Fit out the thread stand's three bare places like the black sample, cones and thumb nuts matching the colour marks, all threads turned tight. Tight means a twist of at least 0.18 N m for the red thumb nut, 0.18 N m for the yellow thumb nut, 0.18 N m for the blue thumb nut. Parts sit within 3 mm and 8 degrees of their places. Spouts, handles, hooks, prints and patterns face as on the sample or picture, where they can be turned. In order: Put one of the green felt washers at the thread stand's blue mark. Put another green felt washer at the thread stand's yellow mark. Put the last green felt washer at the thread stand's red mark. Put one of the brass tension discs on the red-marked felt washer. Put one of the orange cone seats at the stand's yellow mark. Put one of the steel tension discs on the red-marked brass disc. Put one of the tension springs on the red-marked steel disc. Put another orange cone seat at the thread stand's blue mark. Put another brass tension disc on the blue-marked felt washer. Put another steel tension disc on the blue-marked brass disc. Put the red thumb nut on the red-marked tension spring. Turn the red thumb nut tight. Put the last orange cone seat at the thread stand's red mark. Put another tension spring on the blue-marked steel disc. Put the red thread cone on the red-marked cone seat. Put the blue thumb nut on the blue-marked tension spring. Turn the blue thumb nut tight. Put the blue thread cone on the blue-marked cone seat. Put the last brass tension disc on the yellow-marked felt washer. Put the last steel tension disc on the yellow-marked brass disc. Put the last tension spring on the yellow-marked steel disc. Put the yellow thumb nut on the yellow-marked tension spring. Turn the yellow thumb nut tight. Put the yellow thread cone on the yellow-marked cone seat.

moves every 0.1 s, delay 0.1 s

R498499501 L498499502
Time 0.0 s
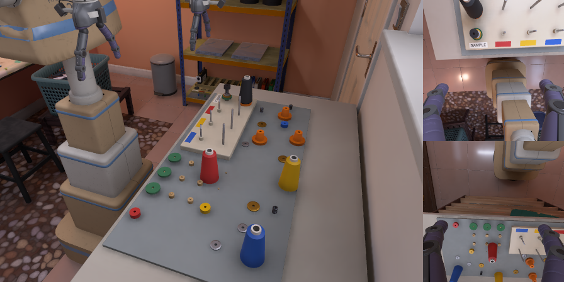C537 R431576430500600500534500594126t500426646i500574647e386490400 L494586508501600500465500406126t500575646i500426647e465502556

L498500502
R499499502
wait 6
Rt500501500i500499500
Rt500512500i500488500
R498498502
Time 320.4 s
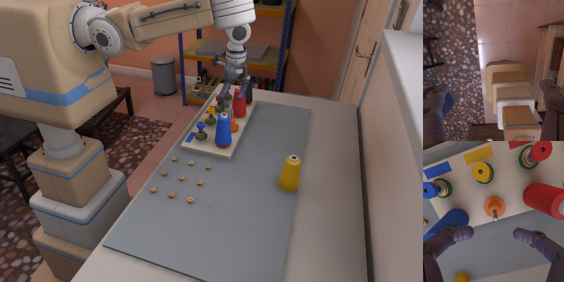C537 R523622460500600500565500576051t500466632i500533633e511536411 L384607567500600500594500465126t500575646i500426647e336524540

R538493466e492485492
R535495464
R532497461
R528498458
R524499456
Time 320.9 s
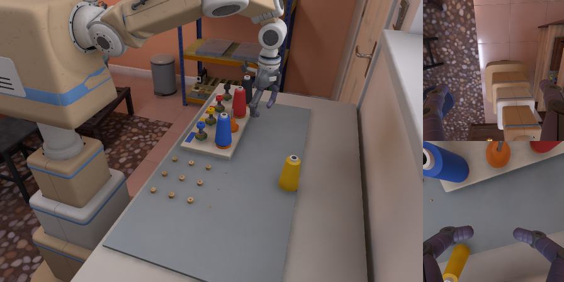C537 R543620440500600501565500576051t500466632i500533633e506528406 L383607567500600500594500465126t500575646i500426647e336524540

R520500455499499499500
R518501454
R515503453
R512504451
R507505454
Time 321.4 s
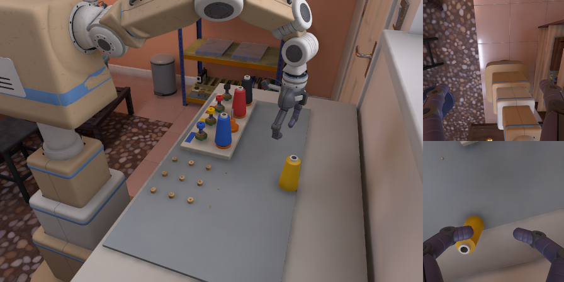C537 R554622415500600500564500577051t500466632i500533633e504528402 L383607567500600500594500465126t500575646i500426647e336524540

R504506459
R502507469
R501507480
R499504491
hold
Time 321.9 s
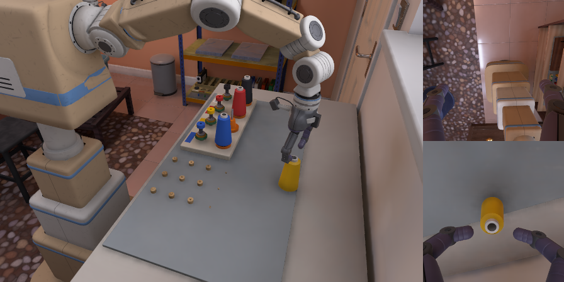C537 R556626398500600500564500577051t500466632i500533633e504531398 L383607567500600500594500465126t500575646i500426647e336524540

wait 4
R498498500
hold
hold
R498505500
R499512500
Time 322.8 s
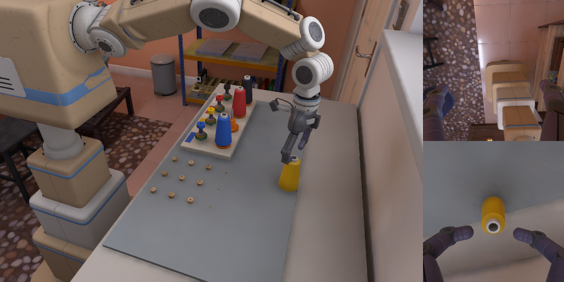C537 R556626398500600500564500577051t500466632i500533633e503531398 L383607567500600500594500465126t500575646i500426647e336524540

R499516500
R499516499
R499512499
R498508499
R498503500
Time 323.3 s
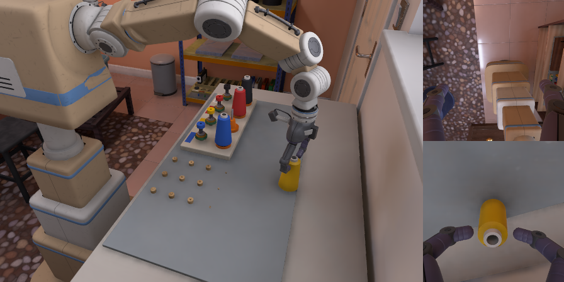C537 R557634398500600500564500577051t500466632i500533633e505536398 L383607567500600500594500465126t500575646i500426647e336524540

hold
hold
hold
Rt500505498i500495498
hold
hold
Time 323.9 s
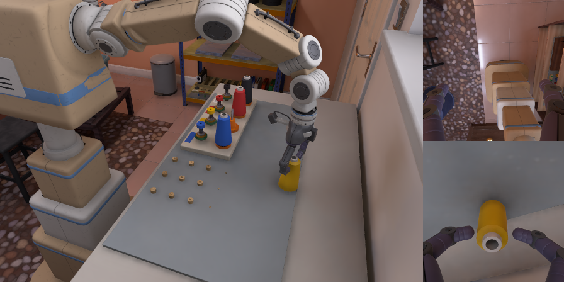C537 R557636398500600500564500577046t500468631i500531632e506537398 L383607567500600500594500465126t500575646i500426647e336524540

Ri500495499
Rt500505500i500495500
Rt500507500i500495500
Rt500506500i500495500
Rt500500499i500497498
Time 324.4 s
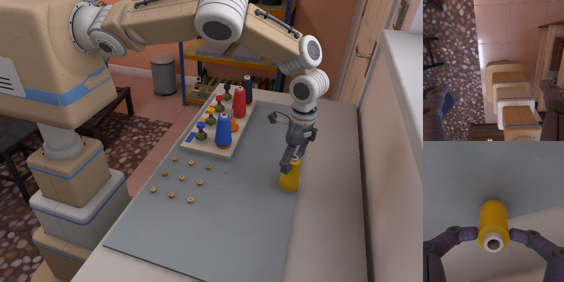C537 R556635398500600500564500577035t500474631i500526631e506537398 L383607567500600500594500465126t500575646i500426647e336524540

R498499499t500501498i500493497
Rt500504497i500490495
R498496499i500491497
R498492499t500506498
R497488501
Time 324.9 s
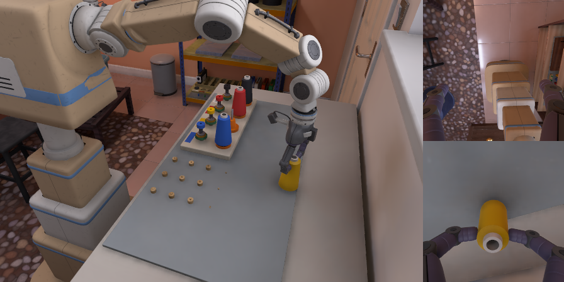C537 R556635398500600500564500577035t500473630i500525630e505537398 L383607567500600500594500465126t500575646i500426647e336524540

R496484504
R491480513
R485477523
R479477532501500501500
R476477537
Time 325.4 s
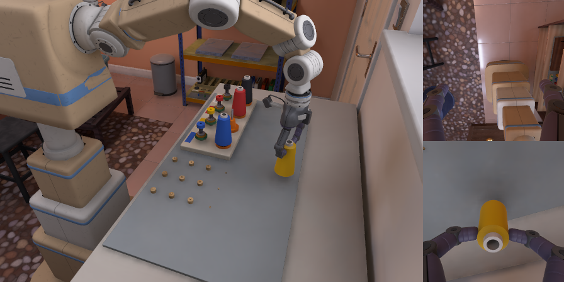C537 R552626406501600500564500577034t500474630i500525630e502530396 L383607567500600500594500465126t500575646i500426647e336524540

R476479539
R476480540500501500500e497488506
R475480540
R474481541
R474483541501501501500
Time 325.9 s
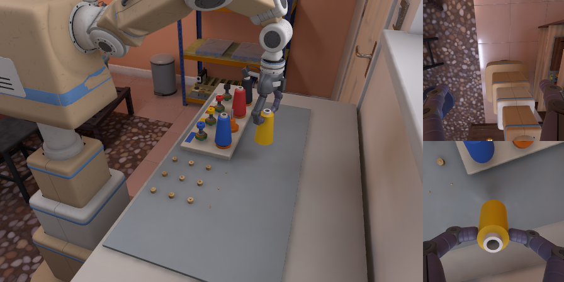C537 R539615428501600499565500576034t500474630i500525630e499522397 L383607567500600500594500465126t500575646i500426647e336524540

R475484541
R475485541
R474486541e505493522
R475489540501501501500e503488527
R477493536e505492526
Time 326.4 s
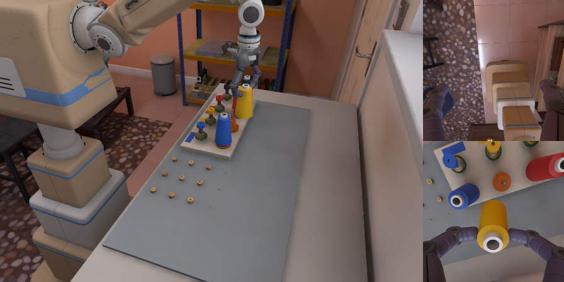C537 R526608451501600499566500576034t500474630i500525630e501519405 L383607567500600500594500465126t500575646i500426647e336524540

R481498529
R488504517
R494505508
hold
R498499500
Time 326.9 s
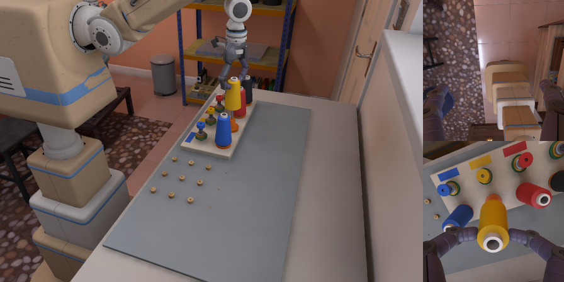C537 R520609463500600500566500575034t500474630i500525630e503518414 L384607567500600500594500465126t500575646i500426647e336524540

hold
hold
R499499500
R499501500
R499503500
R499504499
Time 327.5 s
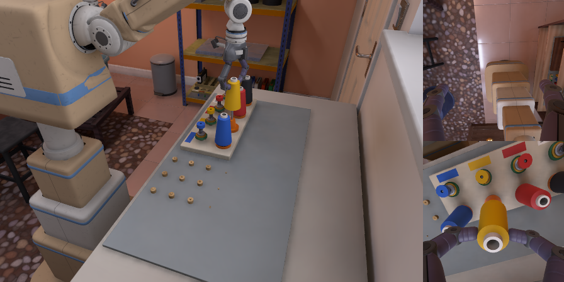C537 R520609463500600500566500575034t500474630i500525630e504519414 L383607567500600500594500465126t500575646i500426647e336524540

R498505499
R498507499
R498511499
R499515499
R499519499
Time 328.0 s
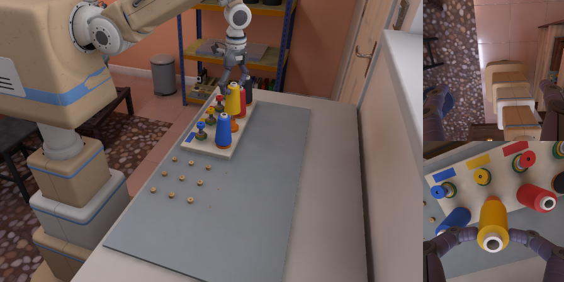C537 R520614463500600500566500575034t500474630i500525630e505521415 L383607567500600500594500465126t500575646i500426647e336524540

R498520499
R498520499
R498517499
R499512499
R499505499
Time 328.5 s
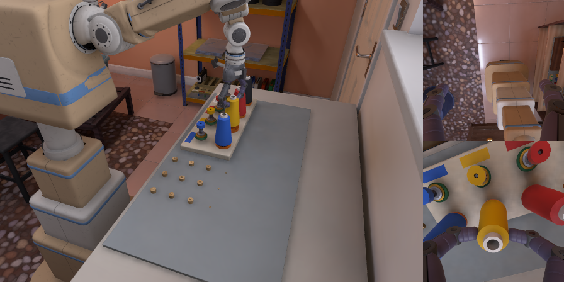C537 R520626463499600500566500575034t500474630i500525630e509528417 L383607567500600500594500465126t500575646i500426647e336524540

R498501499
hold
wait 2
R499498499
Rt500504499i500493498
Rt500501499i500498499
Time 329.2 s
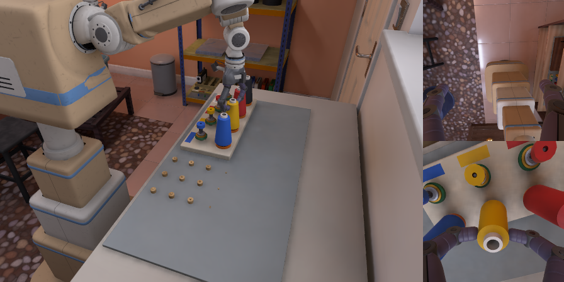C537 R520628463500600500566500575035t500474630i500525631e510530417 L383607567500600500594500465126t500575646i500426647e336524540

R498497499t500499500i500501500
Rt500497500i500503500
R499495499t500495500i500505500
R499487499t500490508i500518514
R497478499t500480515i500521515
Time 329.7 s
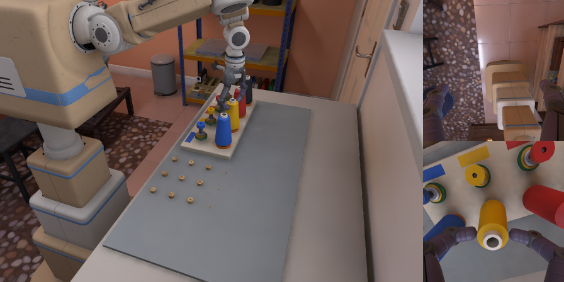C537 R520627463500600500566500575043t500469630i500529631e510529417 L383607567500600500594500465126t500575646i500426647e336524540

R488469502499500499500t500479514
R477463506i500512505
R468461510e486474505
R463462512e484472507
R464467511i500501500
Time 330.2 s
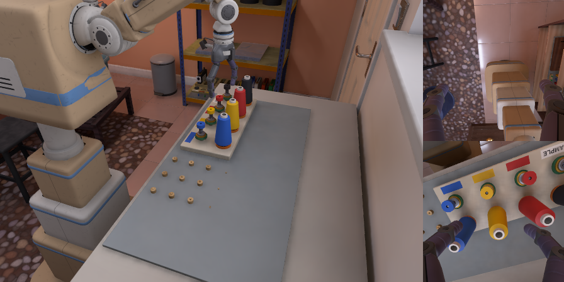C537 R509609467501600500566499575089t500447646i500553647e504519416 L383607567500600500594500465126t500575646i500426647e336524540

R468472510
R475479508
R483486506
R491493503
R496497500
